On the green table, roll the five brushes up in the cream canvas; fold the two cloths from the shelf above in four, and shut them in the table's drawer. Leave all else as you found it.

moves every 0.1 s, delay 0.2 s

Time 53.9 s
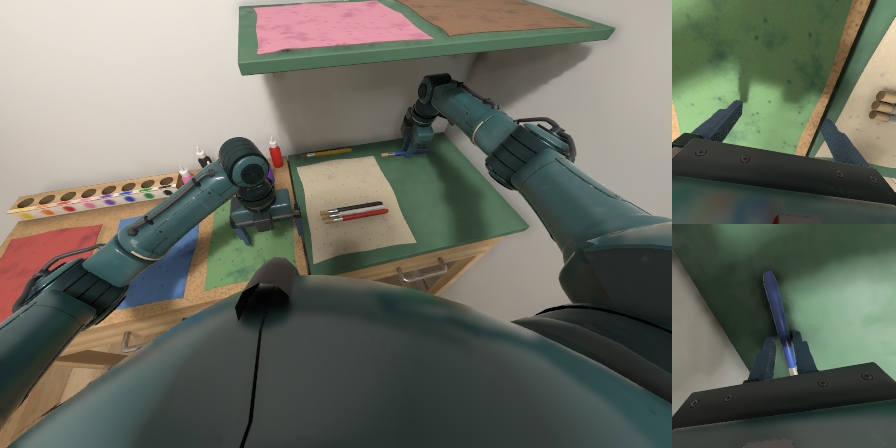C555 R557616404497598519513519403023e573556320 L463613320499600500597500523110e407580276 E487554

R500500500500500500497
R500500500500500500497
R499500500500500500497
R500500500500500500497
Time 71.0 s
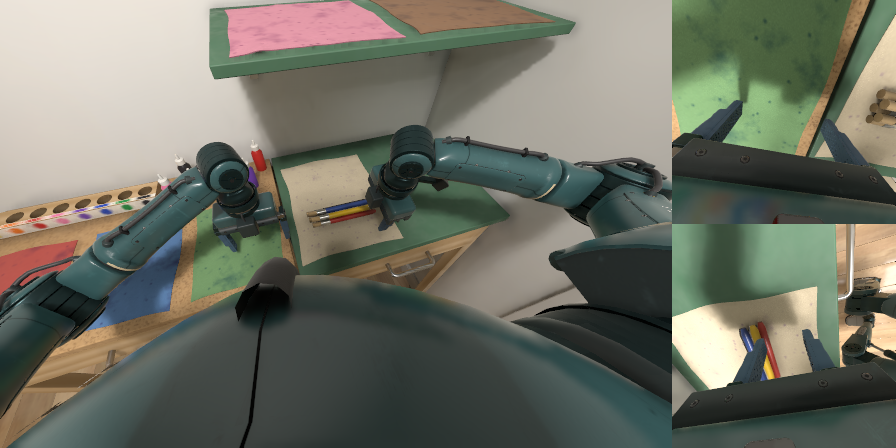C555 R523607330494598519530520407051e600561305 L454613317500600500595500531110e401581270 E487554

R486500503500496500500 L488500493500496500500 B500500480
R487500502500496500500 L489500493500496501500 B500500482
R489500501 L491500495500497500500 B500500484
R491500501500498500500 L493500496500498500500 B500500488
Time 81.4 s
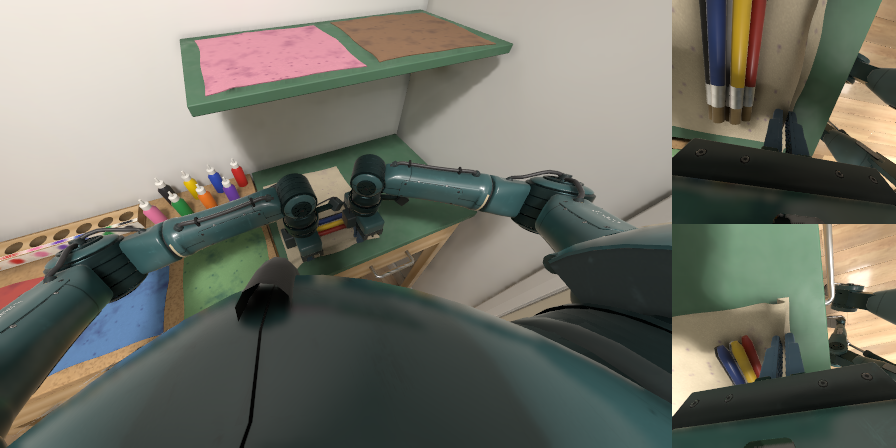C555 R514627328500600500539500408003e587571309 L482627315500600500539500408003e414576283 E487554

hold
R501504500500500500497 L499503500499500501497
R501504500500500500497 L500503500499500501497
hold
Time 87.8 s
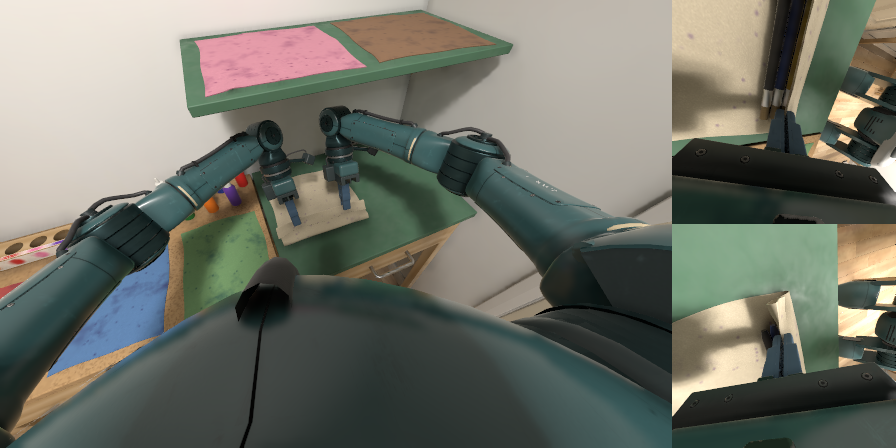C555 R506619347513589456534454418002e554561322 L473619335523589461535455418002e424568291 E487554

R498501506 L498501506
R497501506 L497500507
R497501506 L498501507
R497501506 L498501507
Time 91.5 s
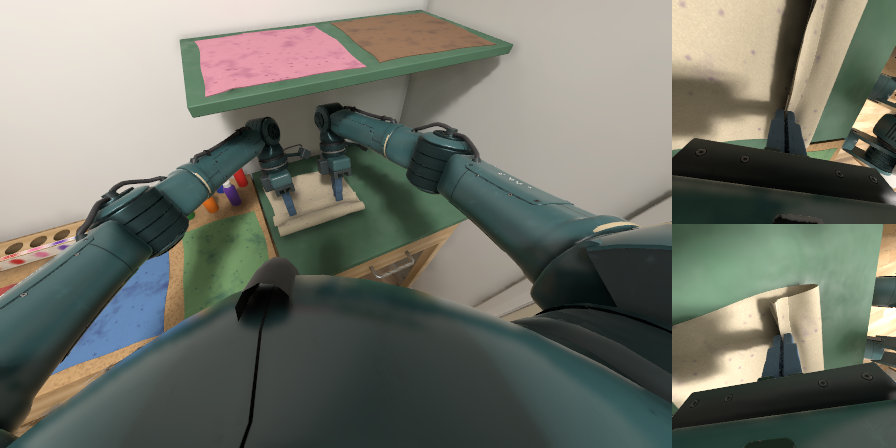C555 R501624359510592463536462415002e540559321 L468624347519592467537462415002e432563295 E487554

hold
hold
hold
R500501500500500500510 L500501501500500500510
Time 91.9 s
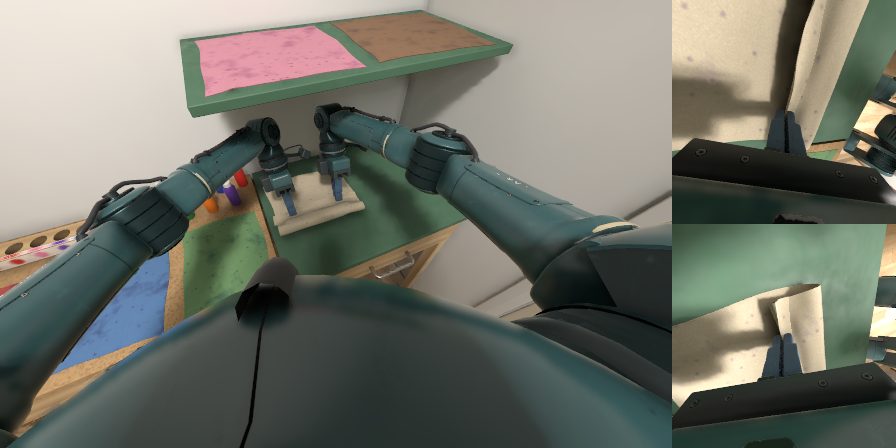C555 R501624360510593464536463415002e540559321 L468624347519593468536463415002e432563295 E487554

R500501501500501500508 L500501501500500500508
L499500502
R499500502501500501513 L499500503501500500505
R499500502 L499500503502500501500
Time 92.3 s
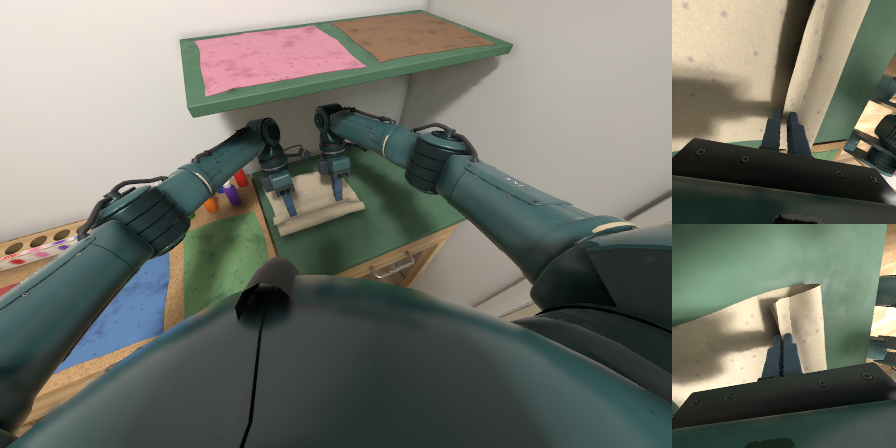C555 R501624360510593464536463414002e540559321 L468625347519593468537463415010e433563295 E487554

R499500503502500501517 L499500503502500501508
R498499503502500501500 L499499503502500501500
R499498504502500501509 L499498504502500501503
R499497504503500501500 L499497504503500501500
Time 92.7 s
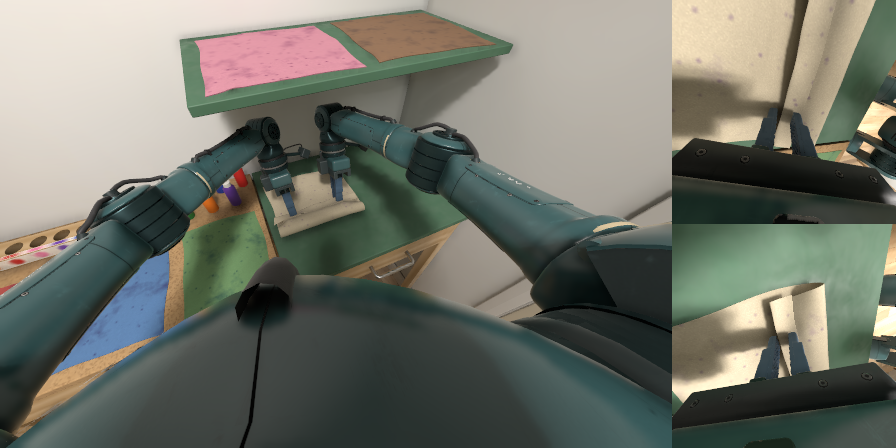C555 R500624361509594466537465414019e540558321 L467624349518594470537465414020e433563295 E487554

R499496503504500502503 L499496503504499501503
R499494502505500503500 L499494501505499502500
R499492501506500504503 L499492501506500502503
R500491501506501504500 L499491501507500502500
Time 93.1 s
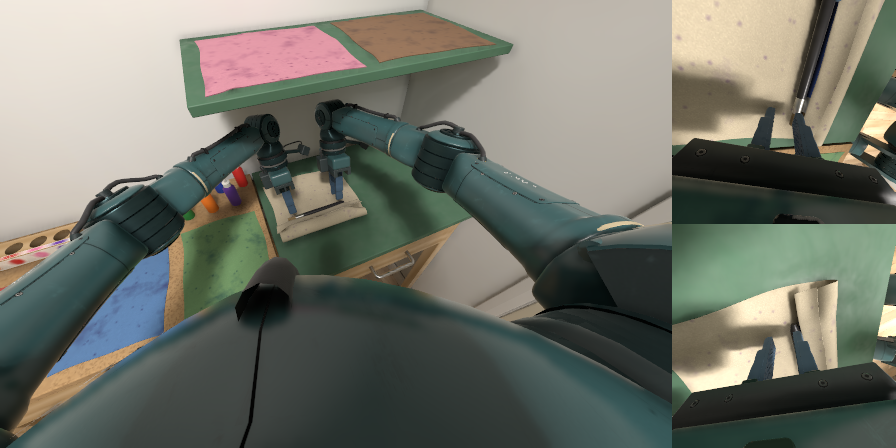C555 R500623362507595470537470412026e543558322 L467623350517595475538470413026e431562295 E487554

R500491501506501503500 L499491501507500502500
R499493501505500503500e515496502 L499493500505500501500
R499495500503500502500 L500495500504500501500e491497499
R501497500502500501500
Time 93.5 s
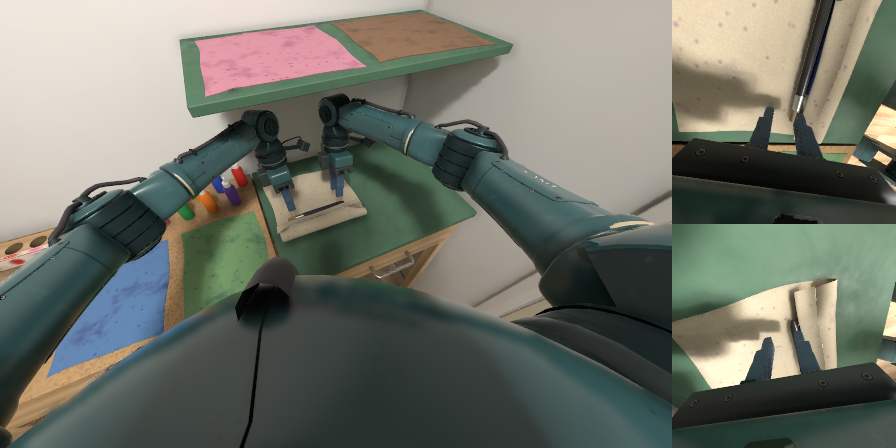C555 R499619363502598479538480410029e552558322 L467619350514598484539480410029e424563293 E487554

L500499500501500500503
R500500500 L499500500
hold
hold
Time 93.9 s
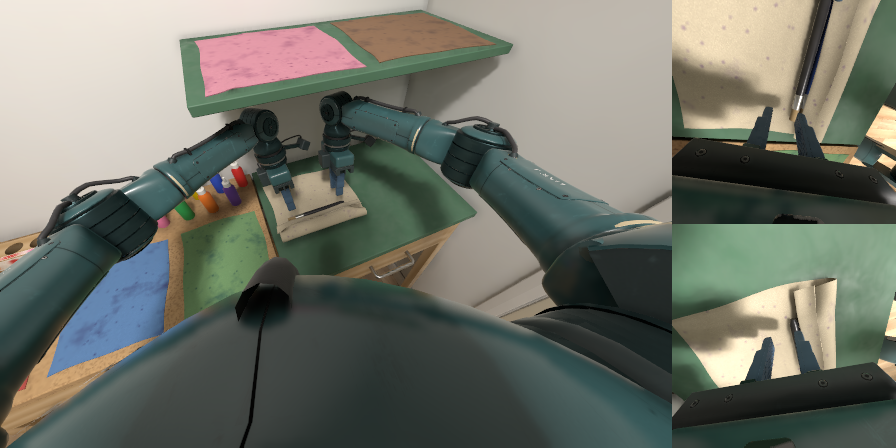C555 R499618363500598481538483409029e555557323 L467618350514598487539483409032e422562293 E487554

hold
R500499498500500501506 L502500499500500500504
R500499495501500501516 L504500497501500500514
R500499493502500502500 L508499495503500501500
R499499491503500503515 L509498494504500501511
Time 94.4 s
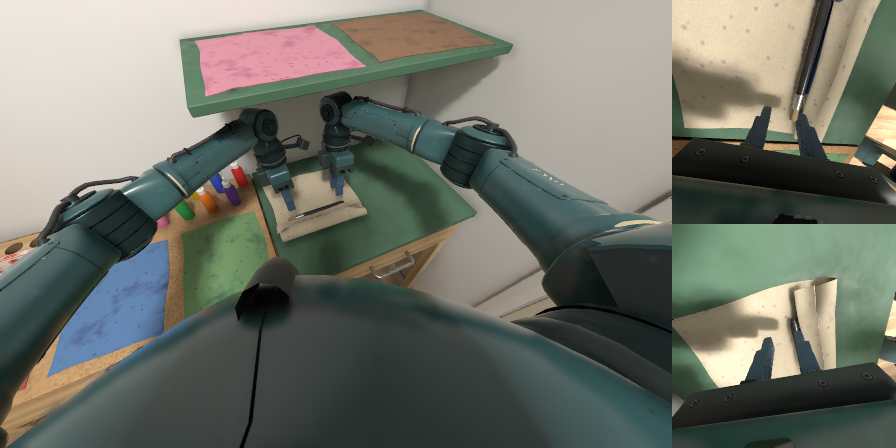C555 R499618362499598481538483409036e557557323 L467618350514598487539483410040e421563293 E487554

R500498490503500503500 L510498494504500500500
R500498490503500503511 L510498494504500500510
R500498490503500502500 L508499493504500500500
R501499490502500502511 L507499492503500501510
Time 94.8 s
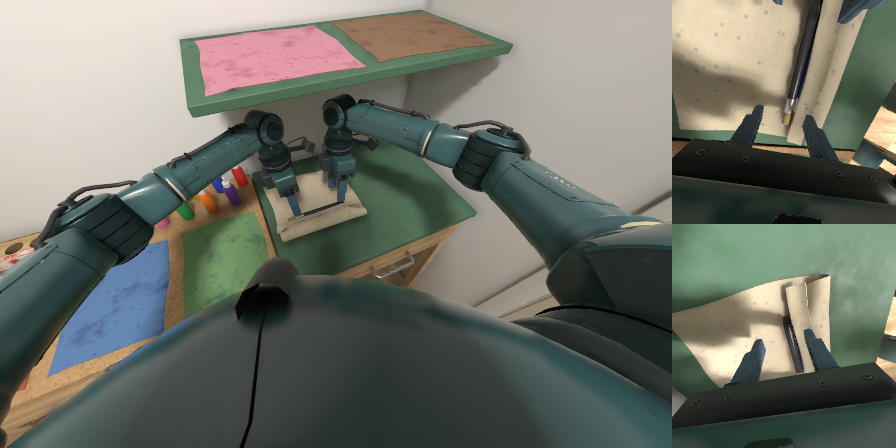C555 R499617358496599486539488409060e563559322 L471617348513599493539488409060e419564291 E487554

R502499491502500502500 L506500492503500501500
R504500492502500502510 L505500492503500501511
R503500491503500501500 L503500491503500501500
R503500491503500501510 L503500492503500501511
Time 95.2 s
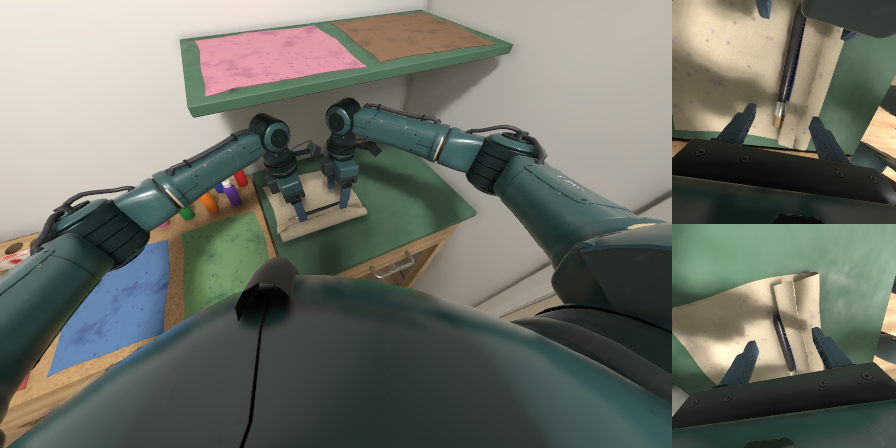C555 R500617355493599489539493408075e567559321 L474617345512599497539493408075e418565290 E487554

R503500491502500501500 L504500492502500501500
R504501492502500501506 L504500492502500501505
R503502494502500501500 L502502493502500501500
R502504496 L501505495
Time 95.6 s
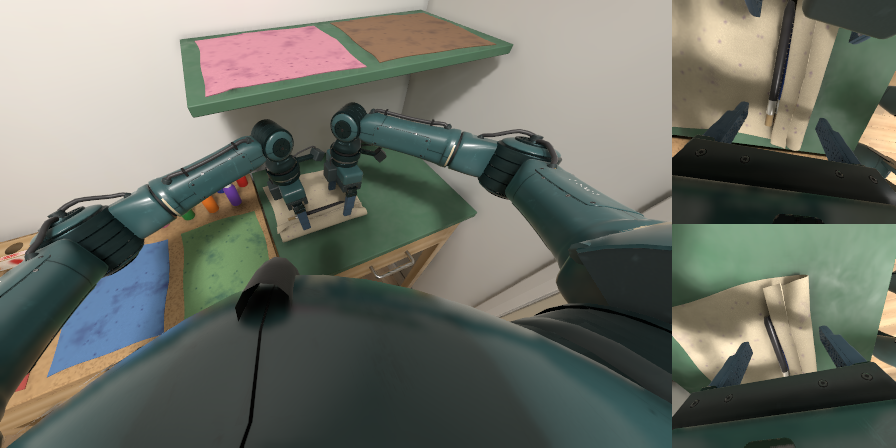C555 R501616351491599493539497408098e573560319 L476617341510599502539497408098e415567289 E487554

R501507498501500500500 L501508497
R501510499 L501510499
R501512500 L500511500
R500513500 L500512501
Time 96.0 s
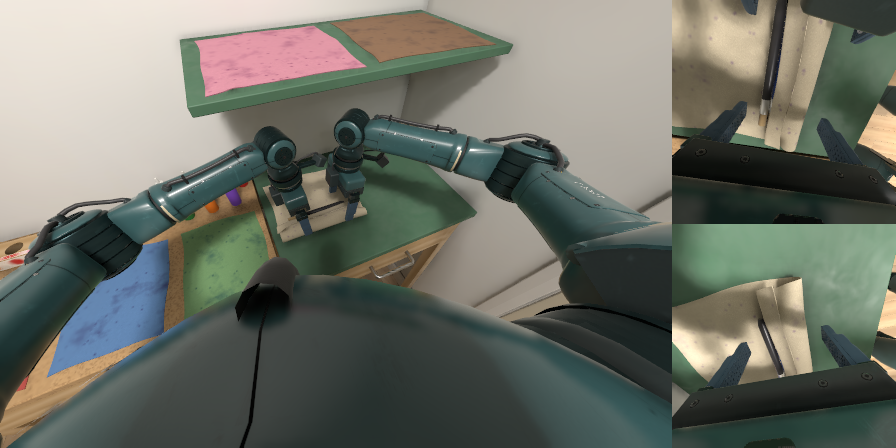C555 R502618349491599495539500408099e575561318 L476619339510599503539499408099e415568288 E487554

R500513500 L500513500
R500512500 L500512500
R500510500 L500509500
R499507500 L500507500
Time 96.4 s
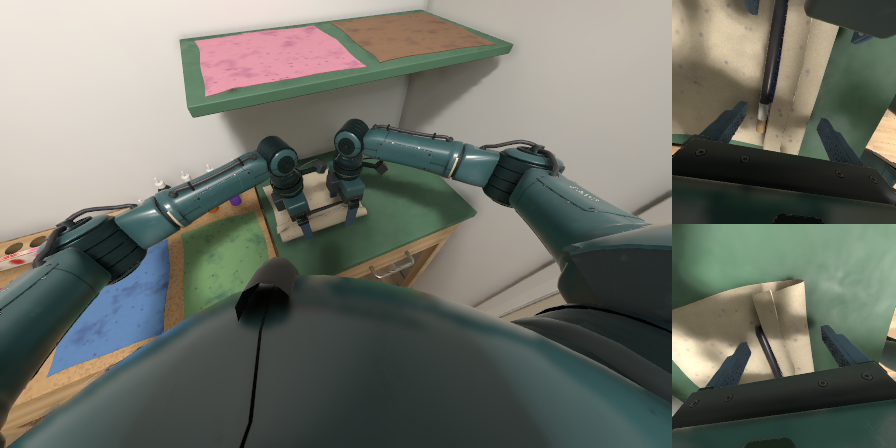C555 R502623349491599496539500408099e574564318 L476624339510599503539499408099e415570287 E487554

L500504500
R500501500
hold
hold
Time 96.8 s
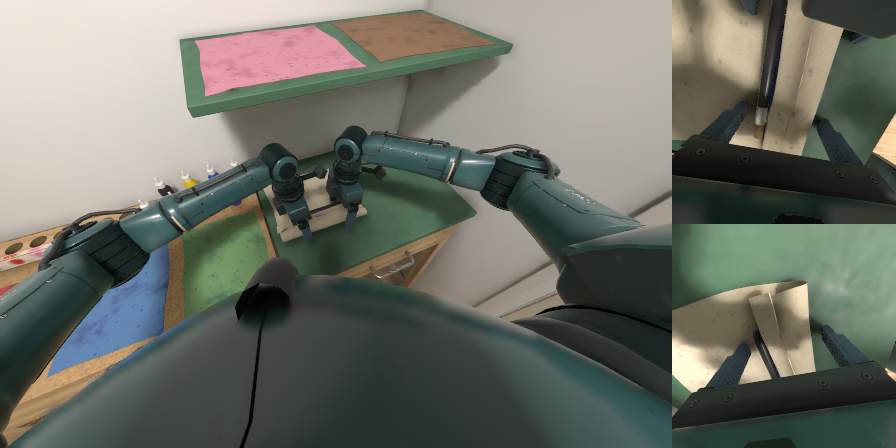C555 R502627349491599496539500408099e574565317 L476627339510599503539499408099e416571287 E487554

R500500500500500500496 L500500501501500500497
R500500501
R499500502500500500497 L499500501500500500497
L499500501500500500497
R499499501500500501497 L499500502500500500497
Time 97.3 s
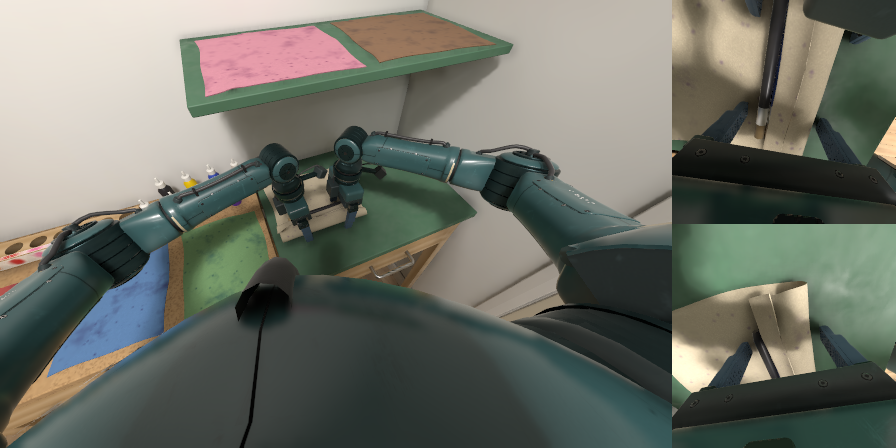C555 R502627349491599496539500408095e574565317 L476627339510599504539500408096e416571287 E487554

R500499502 L500500502500500500497
R500500502500500500497 L500499502500500500497
L499499501501500500497
R499500501500500500497 L499500501501500500497
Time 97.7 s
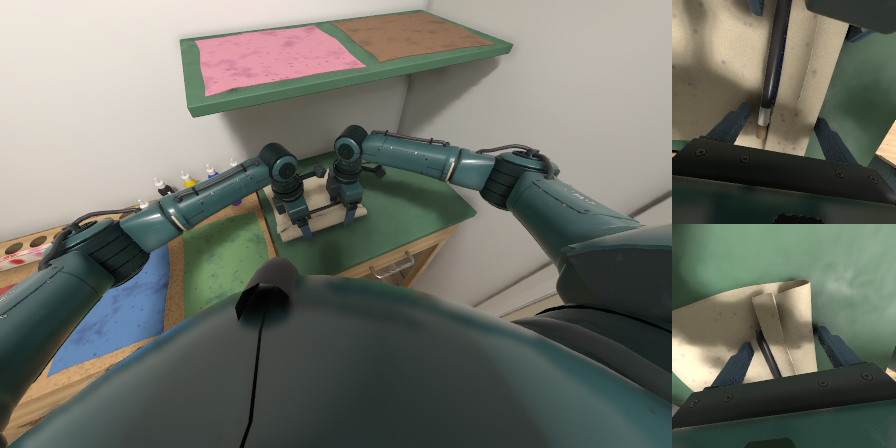C555 R502626350490599496539500408087e574565317 L476627340510599504539500408088e416571287 E487554

L500501500500500500497
R500500500 L500500500500500500497
R500500500500500500497 L500500500500500500497
L500500500500500500497
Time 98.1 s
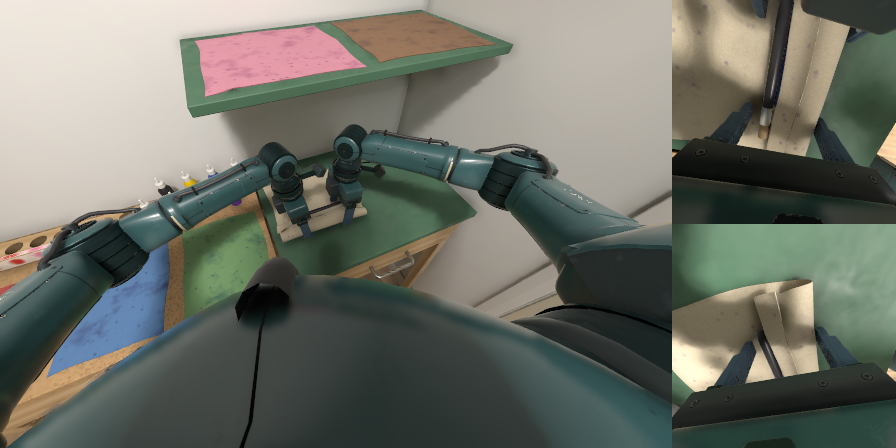C555 R501626350490599496539500408084e573565317 L476627340510599505539500408084e416571287 E487554

R500501500500500500497 L500500499500500500497
R501501499 L500500499500500500497
R501500498500500500497 L500500499500500500497
L501500499500500500497
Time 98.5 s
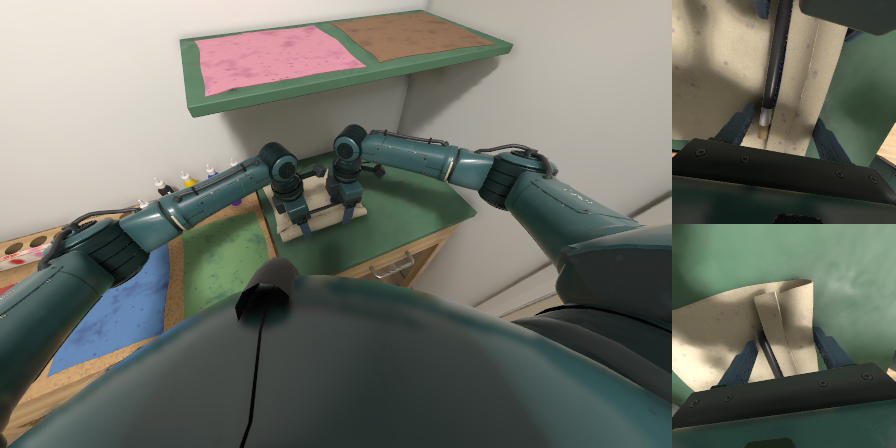C555 R501626350490599496539500408078e573565317 L476627340510599505539501408078e416571287 E487554

R501500499500500500497 L501500498500500500497
R501500498 L501500498500500500497
R500500498500500500497 L501500498500500500497
R500500498 L501500499500500500497
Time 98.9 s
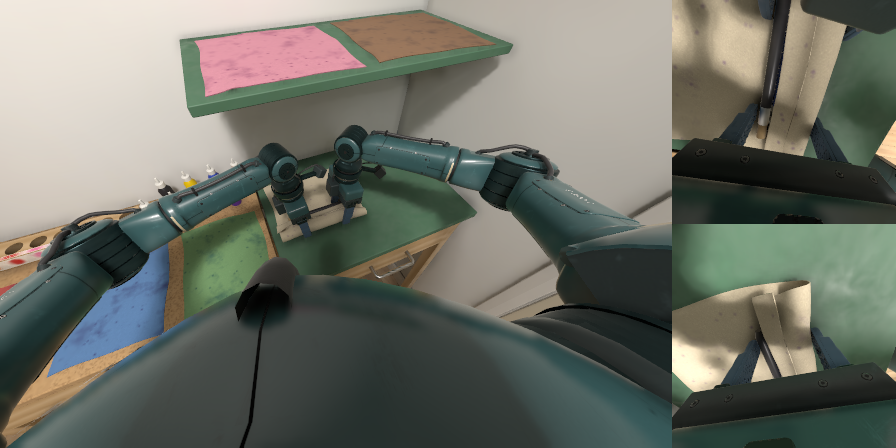C555 R502627350490599496539500408072e574565317 L476627340510599505539501408072e415571287 E487554

R500500499500500500497 L500500499500500500497
R501500499 L500500499500500500497
R501500499500500500497 L500500498500500500497
R501500498 L501500498500500500497
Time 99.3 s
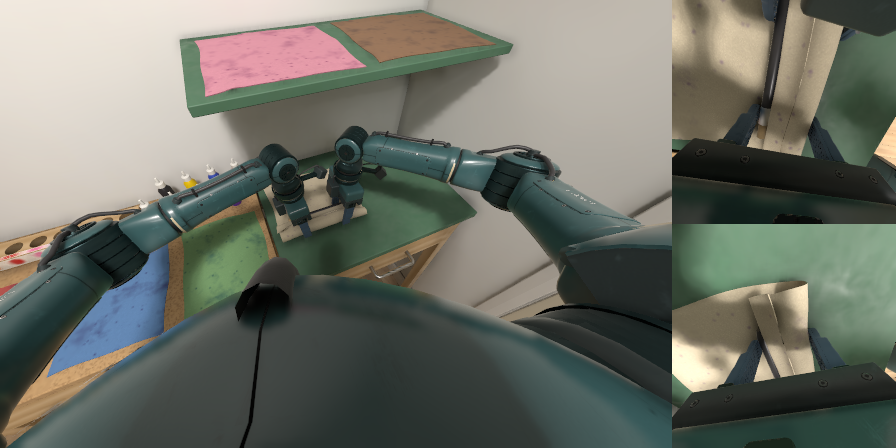C555 R502627349490599496539500408066e574565317 L476627339510599505539501408066e415571286 E487554

R501500498500500500497 L501500498500500500497
L501500499500500500497
R500500499500500500497 L501500499500500500497
R500500499 L501500499500500500497
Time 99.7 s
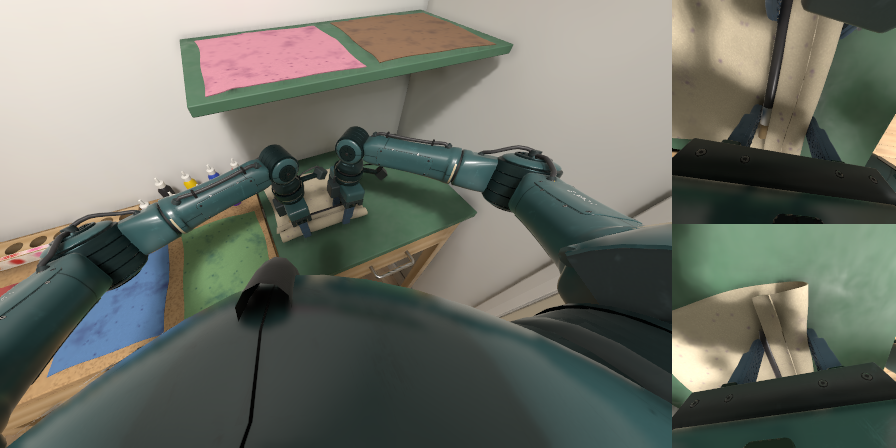C555 R502626348490599496539500408060e575565317 L476627338510599505539501408060e415572286 E487554

R500500499500500500497
R500500499 L500500499500500500497
R500500499500500500497
L500500500500500500497
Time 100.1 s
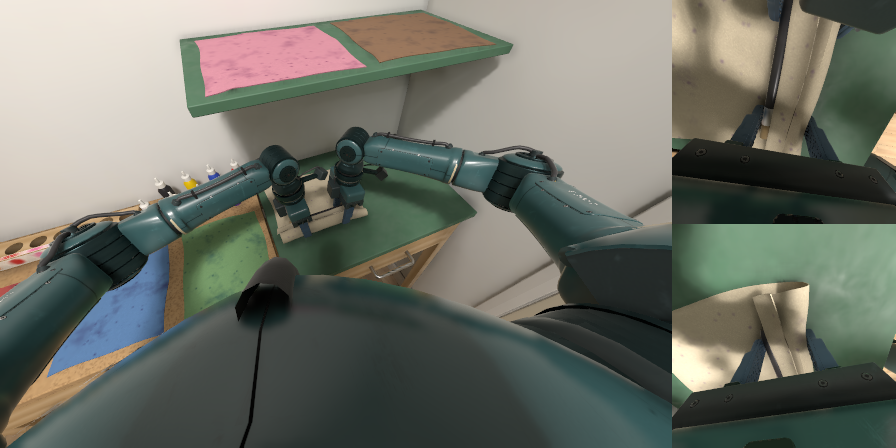C555 R502626348490599496539500408055e575565317 L477627338510599505539501408056e415572286 E487554

hold
R500501500500500500497
hold
hold
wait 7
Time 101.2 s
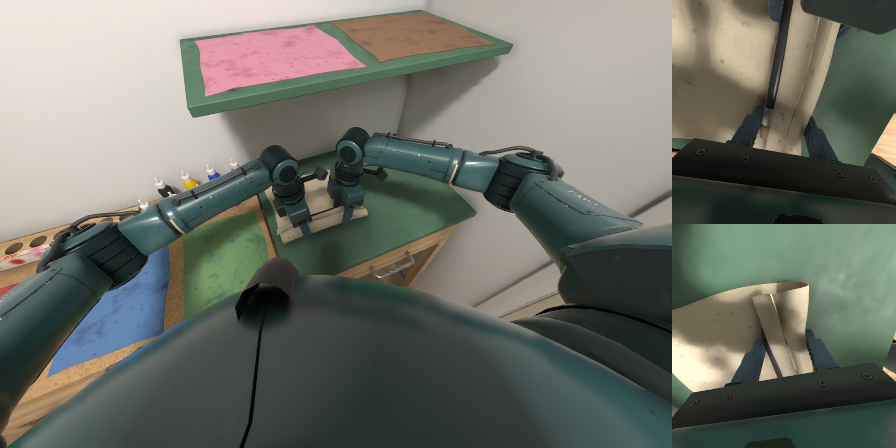C555 R502626348490599496539500408055e575565317 L477627338509599505539501408055e415572286 E487554

hold
hold
hold
hold
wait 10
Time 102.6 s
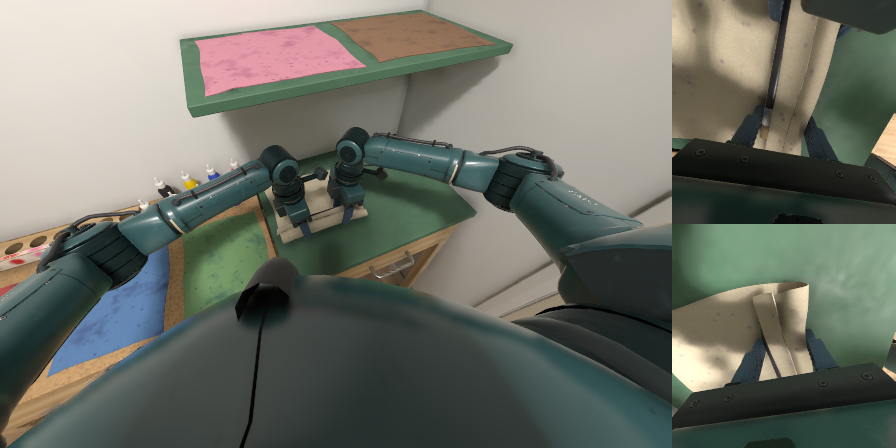C555 R502626348490599496539500408054e575565317 L477627338509599505539501408055e415572286 E487554

hold
hold
hold
hold
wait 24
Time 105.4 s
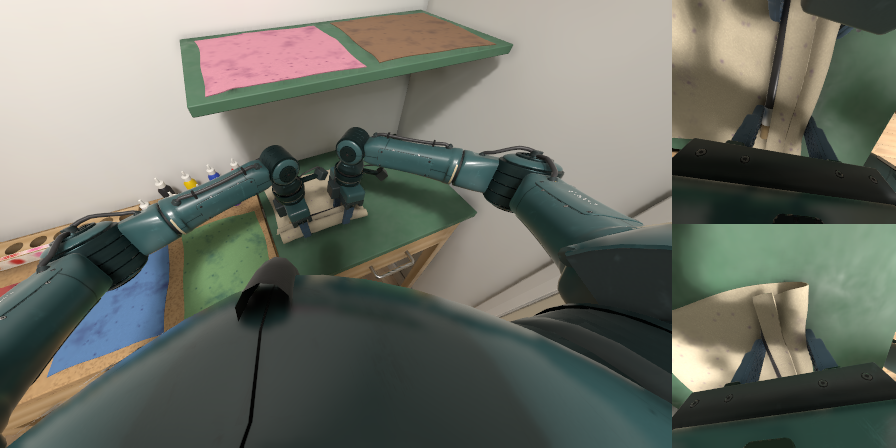C555 R502626348490599496539500408055e575565317 L477627338509599505539501408054e415572286 E487554

hold
hold
hold
hold
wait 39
